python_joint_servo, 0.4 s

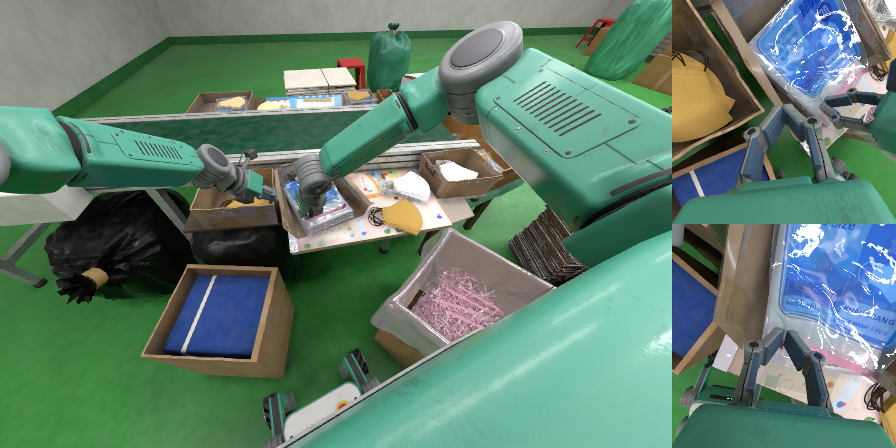R joints 98 21 50 93 72 47 81, 580 -158 711, 34 1 -94, 5 -100 1, 3. L joints 102 -9 31 60 6 -24 154, 642 -74 766, 20 -56 -80, -56 -74 37, 0. Torso joints 235. Base. Head -25 50. Camera 114 -34 1234, 58 -27 -77, -42 -91 0
right.servo_j([1.716, 0.365, 0.872, 1.628, 1.252, 0.820, 1.406])
right.gripper.move(0.003)
left.servo_j([1.785, -0.149, 0.543, 1.044, 0.111, -0.414, 2.680])
left.gripper.move(0.000)
torso.move(0.235)
base.move(0.000, 0.000, 0.000)
head.move(-0.436, 0.871)

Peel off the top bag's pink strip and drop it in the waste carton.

right.servo_j([1.690, 0.494, 0.900, 1.709, 1.091, 0.671, 1.523])
right.gripper.move(0.004)
left.servo_j([1.773, -0.170, 0.537, 1.019, 0.115, -0.418, 2.688])
